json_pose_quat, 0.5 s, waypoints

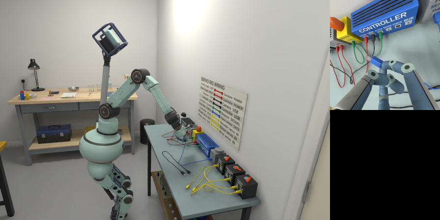R 496 -254 115, 54 23 -81, -53 -66 -53, 13, tips 0 28 102, 5 -2 141, -9 0 144. Base. Camera -18 -1521 795, 25 91 -32, 97 -26 3
{"arm": {"position": [0.496, -0.254, 0.115], "rotation": [0.214, -0.886, 0.350, -0.218], "gripper": 0.013, "thumb": [0.000, 0.028, 0.102], "index": [0.005, -0.002, 0.141], "middle": [-0.009, 0.000, 0.144]}, "base": [0.000, 0.000, 0.000]}

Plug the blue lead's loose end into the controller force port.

{"arm": {"position": [0.559, -0.290, 0.072], "rotation": [0.189, -0.742, 0.587, -0.264], "gripper": 0.015, "index": [-0.010, -0.004, 0.131], "middle": [0.007, -0.002, 0.135]}}
